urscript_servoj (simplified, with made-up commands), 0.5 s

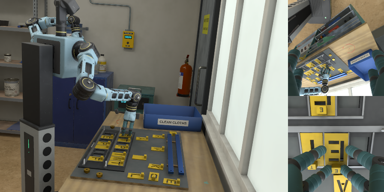R joints -53 33 36 120 52 -86 -46, 188 -450 52, -6 8 -99, 80 59 0, 30, tips 19 -23 131, 19 23 131, -19 14 129, -19 -14 129. L joints 149 66 -114 132 -44 80 64, 301 140 445, -1 -34 -94, 100 0 -1, 112, tips 19 66 131, 19 -66 131, -19 -66 131, -19 66 131. Torso joints 845. Base. Camera -993 -1516 652, 75 61 -23, 64 -76 7
right: servoj([-0.9188, 0.5778, 0.6288, 2.0910, 0.9070, -1.5076, -0.8017])
right: rq_move(187)
right: set_thumb([0.019, -0.023, 0.131])
right: set_index([0.019, 0.023, 0.131])
right: set_middle([-0.019, 0.014, 0.129])
right: set_ring([-0.019, -0.014, 0.129])
left: servoj([2.6007, 1.1443, -1.9933, 2.3089, -0.7635, 1.3911, 1.1116])
left: rq_move(0)
left: set_thumb([0.019, 0.066, 0.131])
left: set_index([0.019, -0.066, 0.131])
left: set_middle([-0.019, -0.066, 0.131])
left: set_ring([-0.019, 0.066, 0.131])
set_torso([0.845])
set_base([0.000, 0.000, 0.0000])

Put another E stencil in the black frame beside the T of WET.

right: servoj([-0.8904, 0.6076, 0.5995, 2.0480, 0.9216, -1.5252, -0.8045])
right: set_middle([-0.019, 0.001, 0.124])
right: set_ring([-0.019, -0.001, 0.125])
set_base([0.000, 0.000, 0.0005])
